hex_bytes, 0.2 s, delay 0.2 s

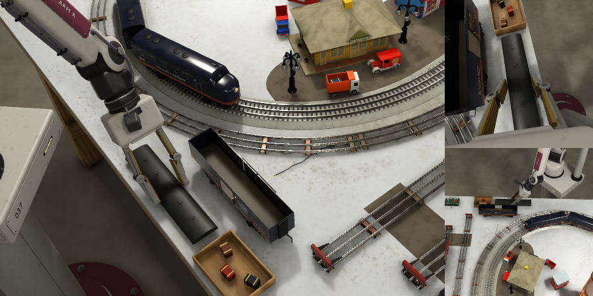R -217 952 687, 31 84 -45, -82 0 -57, 55. Camera 983, -9 77 63, 99 11 0

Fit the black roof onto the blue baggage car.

9D67C6767800800800AF4
